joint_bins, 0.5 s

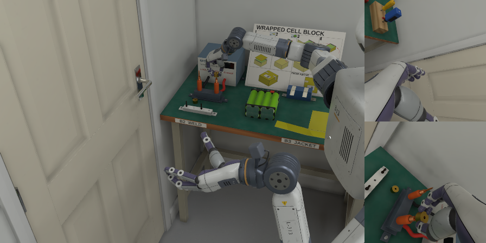R joints -43 68 55 79 61 -60 1, 347 -790 146, -11 -16 -98, 86 -51 -1, 17, tips 15 30 124, 23 61 125, 6 63 125, -10 43 56, -22 42 51. L joints 40 17 -11 132 29 -85 127, 559 103 447, 53 -84 8, -78 -45 44, 96, tips 15 12 123, 21 -106 124, 4 -106 125, -13 -107 122, -28 -104 102. Torso joints 685. Camera 607 836 1073, -5 -81 -59, -99 10 -6

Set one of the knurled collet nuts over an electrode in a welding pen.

130 126 119 126 126 136 131 6 128 128 128 128 128 128 128 128 128 128 128 128 128 128 128 128 128 128 128 128 128 128 255 128 128 128 128 128 128 128 128 128 128 128 128 128 128 128 128
